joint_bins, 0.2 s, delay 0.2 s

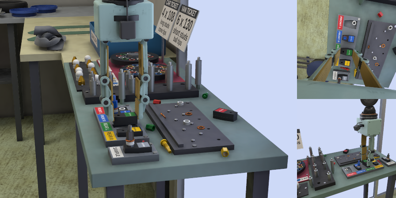R joints 33 36 107 0 37 146, 650 -405 856, 0 0 -100, 1 -100 0, 53. Torso joints 18. Camera -410 -229 1208, 93 -20 -29, -21 -98 0

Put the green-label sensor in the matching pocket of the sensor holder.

128 129 128 128 127 129 71 128
